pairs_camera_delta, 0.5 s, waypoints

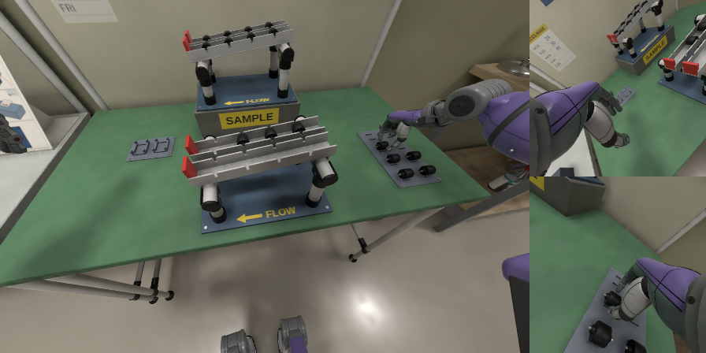R 389 -110 569, 0 61 79, -18 -78 60, 18, tips 15 24 124, 15 71 125, 6 44 74, -10 40 66. L -385 -23 245, 0 61 79, -10 79 -61, 46, tips 15 -16 124, 24 -77 125, 7 -77 126, -10 -40 66. Base. Head -11 52. Camera 1277, 0 -61 -79

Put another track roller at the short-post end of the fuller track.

R: position x=+0 y=+6 z=+8 rotation rx=+0.0 ry=-0.3 rz=-0.4 grip=-7 thumb thumb_x=+0 thumb_y=+4 thumb_z=+0 index index_x=+0 index_y=-5 index_z=+0 middle middle_x=+0 middle_y=+0 middle_z=+0 ring ring_x=+0 ring_y=+0 ring_z=+0 | L: position x=+0 y=+0 z=+0 grip=+1 thumb thumb_x=+0 thumb_y=+1 thumb_z=+0 index index_x=+0 index_y=+1 index_z=+0 middle middle_x=+0 middle_y=+1 middle_z=+0 ring ring_x=+0 ring_y=+0 ring_z=+0 | base forward=+0 left=+0 turn_left=+0.0 | head pan=-0.1 tilt=+0.0
